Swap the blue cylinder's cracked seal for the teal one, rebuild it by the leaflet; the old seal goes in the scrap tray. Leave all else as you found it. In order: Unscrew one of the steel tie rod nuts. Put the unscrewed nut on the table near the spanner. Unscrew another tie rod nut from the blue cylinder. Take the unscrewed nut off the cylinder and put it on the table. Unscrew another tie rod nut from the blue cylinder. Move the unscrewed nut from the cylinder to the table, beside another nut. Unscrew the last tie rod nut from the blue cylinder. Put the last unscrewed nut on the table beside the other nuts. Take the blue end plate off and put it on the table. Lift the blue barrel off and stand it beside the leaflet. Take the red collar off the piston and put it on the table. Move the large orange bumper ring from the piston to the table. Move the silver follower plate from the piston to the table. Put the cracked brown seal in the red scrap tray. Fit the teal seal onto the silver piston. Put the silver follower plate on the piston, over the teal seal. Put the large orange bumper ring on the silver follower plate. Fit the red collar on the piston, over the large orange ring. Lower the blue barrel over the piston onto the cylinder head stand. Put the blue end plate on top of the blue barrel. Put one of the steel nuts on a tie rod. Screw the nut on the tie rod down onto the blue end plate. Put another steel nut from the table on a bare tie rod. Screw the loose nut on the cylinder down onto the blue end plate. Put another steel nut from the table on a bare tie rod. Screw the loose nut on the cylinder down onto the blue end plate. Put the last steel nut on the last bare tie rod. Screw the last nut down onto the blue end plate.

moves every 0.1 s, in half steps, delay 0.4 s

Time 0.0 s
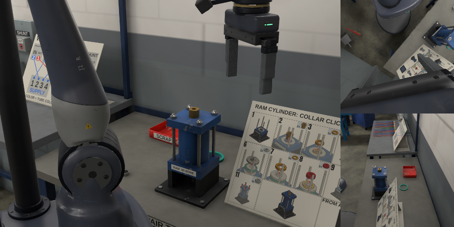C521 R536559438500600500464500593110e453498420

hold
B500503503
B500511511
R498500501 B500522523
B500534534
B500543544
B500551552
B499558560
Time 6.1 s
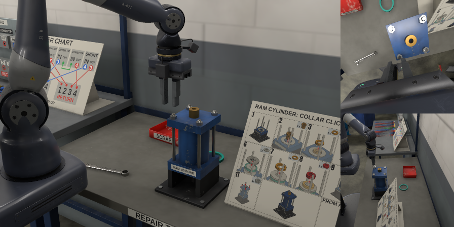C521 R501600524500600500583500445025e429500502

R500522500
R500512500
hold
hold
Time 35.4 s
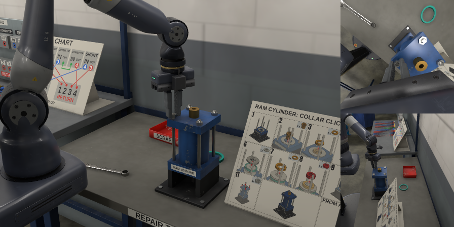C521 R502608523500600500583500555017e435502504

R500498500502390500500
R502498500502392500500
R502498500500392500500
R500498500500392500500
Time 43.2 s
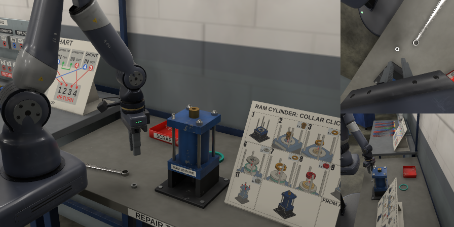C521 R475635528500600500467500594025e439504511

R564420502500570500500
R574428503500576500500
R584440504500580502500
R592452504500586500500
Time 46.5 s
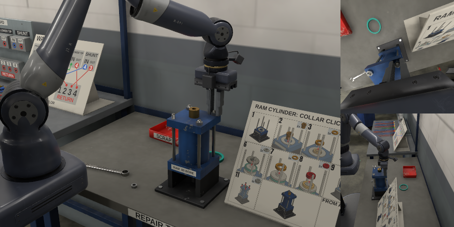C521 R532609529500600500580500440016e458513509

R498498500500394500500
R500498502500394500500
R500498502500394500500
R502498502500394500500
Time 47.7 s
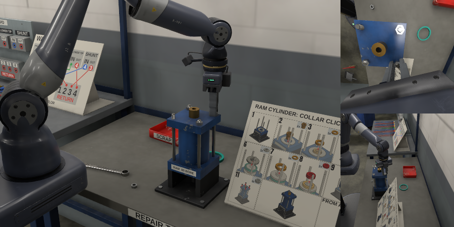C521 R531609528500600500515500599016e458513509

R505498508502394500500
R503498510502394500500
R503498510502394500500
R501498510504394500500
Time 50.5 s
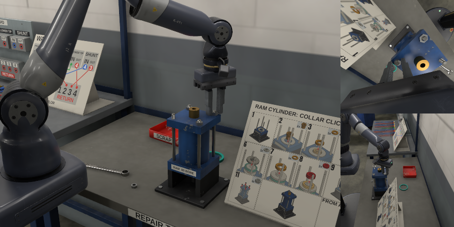C521 R532609529500600500406500465024e458513509

R500500500500608500500
R498500500500606500500
R498498500502606500500
R498498498502606500500
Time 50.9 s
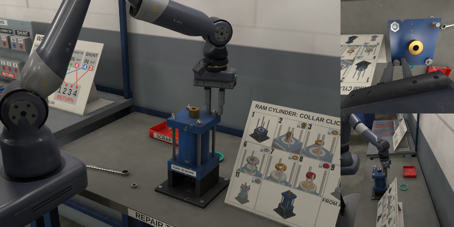C521 R532609529500600500410500543024e458513509

R498498500500606500500
R498498500500606500500
R498500500500608500500
R498500500500608500500
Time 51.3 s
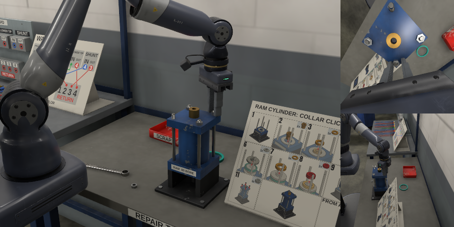C521 R532609529500600500469500595025e458513509

R498500500500606500500
R498498500500608500500
R498498500500606500500
R500498500500608500500
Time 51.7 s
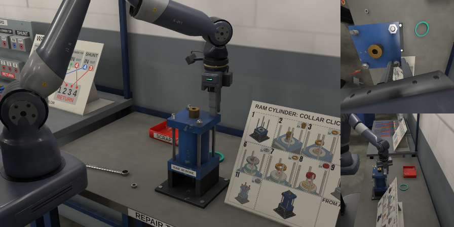C521 R532609529500600500547500588024e458513509

R500500498500606500500
R500500498500600498500
R498498500500564498500
R498498500500522500500
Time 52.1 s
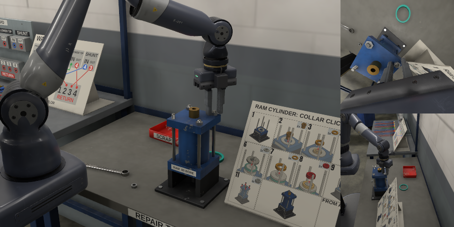C521 R532609529500600500596500528024e458513509

hold
hold
hold
hold
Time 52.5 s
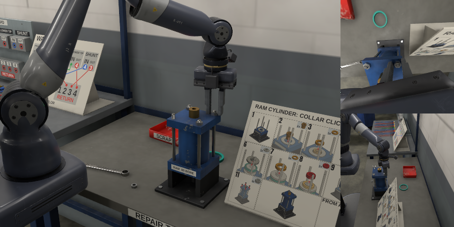C521 R532609529500600500593500462024e458513509

hold
R498498498
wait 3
R498498500500500500488
hold
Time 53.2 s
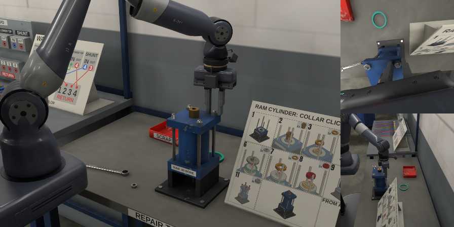C521 R532609529500600500592500461024e458513509

hold
hold
R496498500502476500500
R496498500502434500494
R496498500500404500500
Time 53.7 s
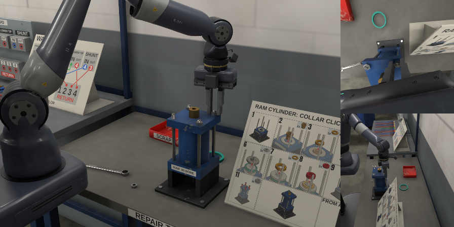C521 R532609529500600499592500461018e458513509

R498498500498392500500
R498498500500394500500
R500498500500392500500
R500498500500394500500
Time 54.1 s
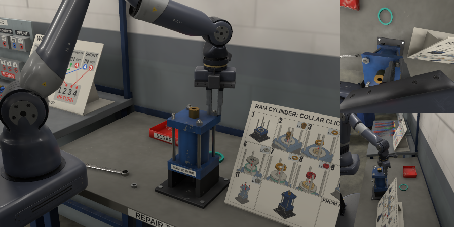C521 R532609529500600500600500493017e458513509

R500498500500394500500
R502498502500394500500
R502498502500392500500
R502498504502392500500
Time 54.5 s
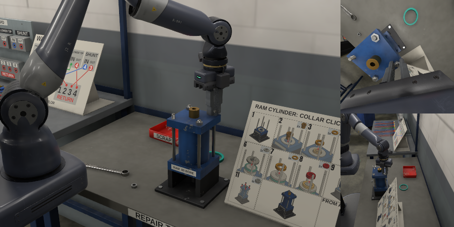C521 R531609529500600500574500567017e458513509

R502498504502392498500
R502498504502394498500
R502498506502394500500
R502498506502394500500
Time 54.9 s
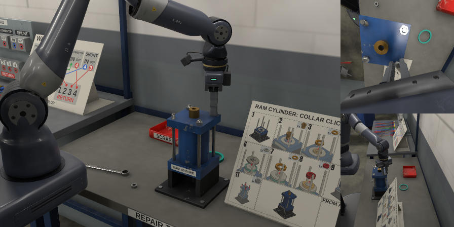C521 R531609528499600499503501600017e458513509

R503498508502392498500
R503498508502392498500
R501498508502392500500
R501498508502394500500
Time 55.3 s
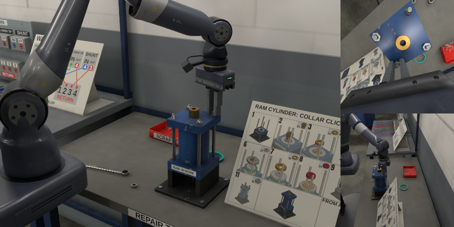C521 R531609528499600499430500572017e458513509

R499498510502394500500
R499498510502392500500
R497498508502392500500
R497498508502394500500
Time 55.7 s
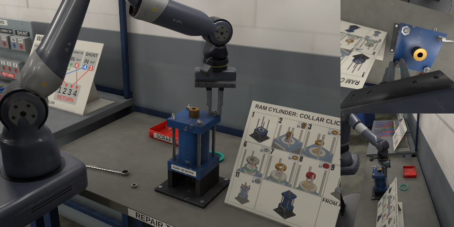C521 R532609527500600499401500489017e458513509

R497498508502392502500
R495498508502392502500
R494498506502394502500
R494498506502418502510
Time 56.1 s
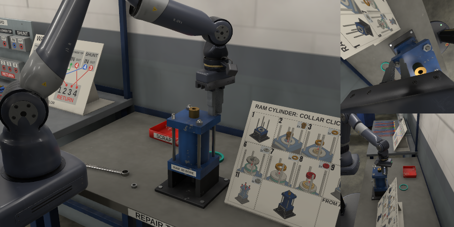C521 R532609528501600499431500428017e458513509

R494498504502458502508
hold
hold
R498500500500526500500
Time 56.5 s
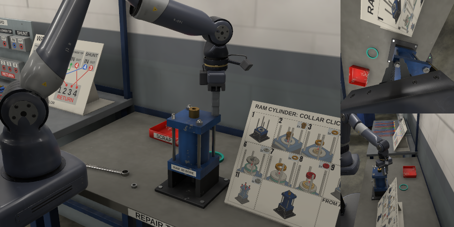C521 R532609528500600499502499400018e458513509

R498500500500568500500
R500500500500596500500
R500498498500606500500
R498498500500608500500
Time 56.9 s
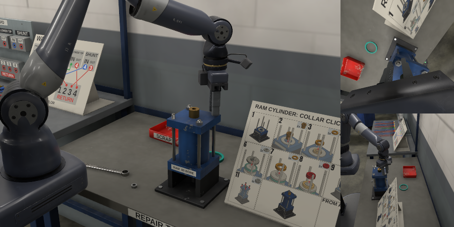C521 R532608529500600500510500401025e458513509

R498498500500608500500
R498500500500608500500
R500500498500606500500
R500498498500606500500
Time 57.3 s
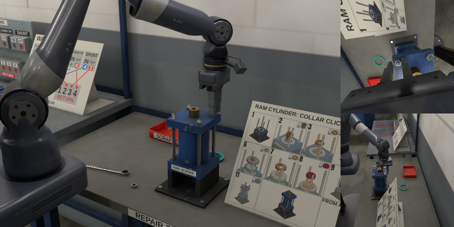C521 R532609529500600500443500418025e458513509

R498498500500606500500
R498500500500608500500
R498500500500608500500
R500498498500608500500
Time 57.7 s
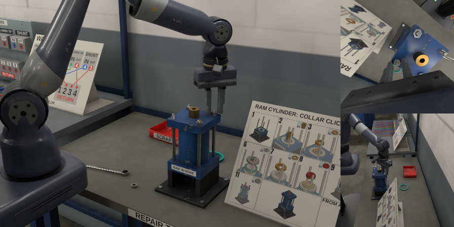C521 R532609529500600500401500484025e458513509

R498498498500604500500
R498500500500606500500
R498500500500608500500
R500498500502606500500
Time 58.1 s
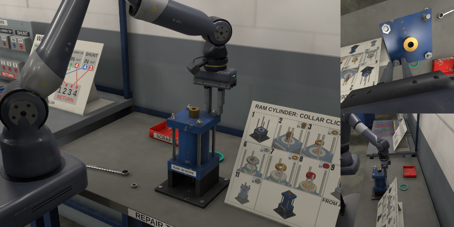C521 R532609529500600500420500561025e458513509

R498498500502606500500
R498498498500608500500
R498500498500608500500
R500500500500606500500
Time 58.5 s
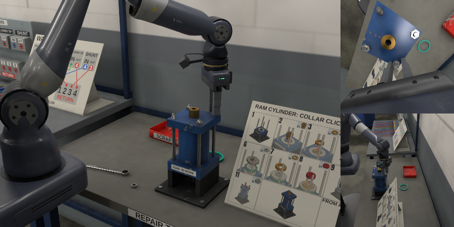C521 R532609529500600500488500599025e458513509

R500498500500606500500
R498498500500606500500
R498500500500604500500
R498500498500608500500
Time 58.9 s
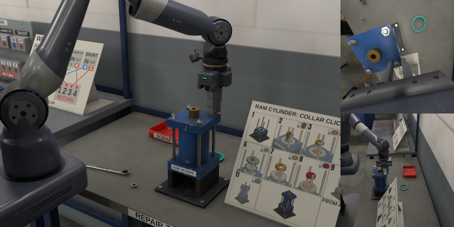C521 R532609529500600500564500577025e458513509

R500498498500608500500
R500498500500582500500
R498500500500540498500
hold
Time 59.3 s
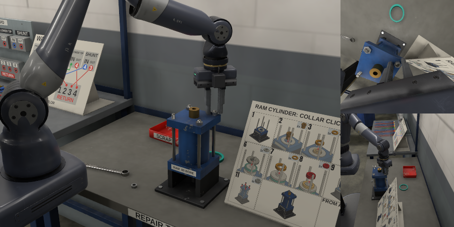C521 R532609529500600500600500508025e458513509

R498498498500500500500
hold
hold
hold
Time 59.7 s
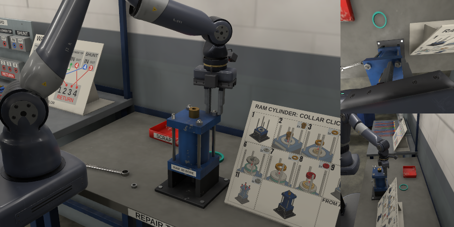C521 R532609529500600500592500461025e458513509

R500500500500500500487
hold
hold
hold
R496498500500476500500
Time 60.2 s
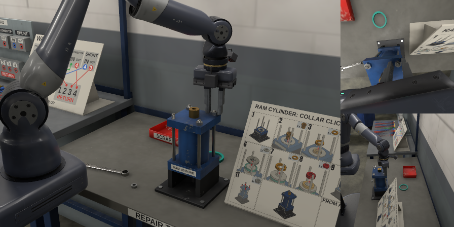C521 R532609529500600500592500461025e458513509

R496498500500434500500
R496498500500404500500
R498498500500394500500
R498498500500392500500
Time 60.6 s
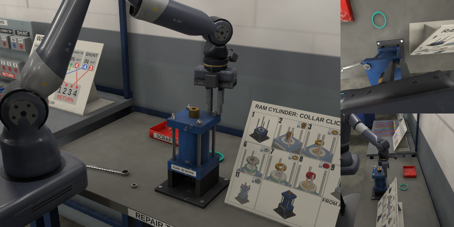C521 R532609529500600500593500463017e458513509

R500498500500392500500
R500498500500392500500
R502498500500392500500
R502498502500392500500
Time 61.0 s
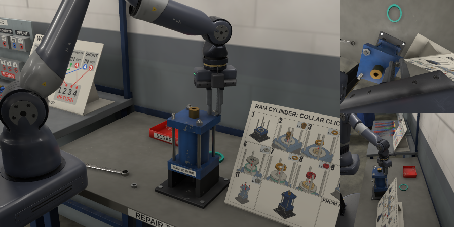C521 R531609529500600500595500532017e457513509

R502498502500392500500
R504498502502392500500
R504498504502394500500
R504498506502394498500
